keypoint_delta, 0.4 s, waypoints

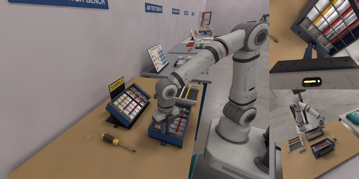R 107 460 443, 1 100 0, 94 -1 35, 13. Base. Camera 532, -4 46 89, 100 8 0

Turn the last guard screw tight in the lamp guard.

R500500500521499480479500519 B500500500
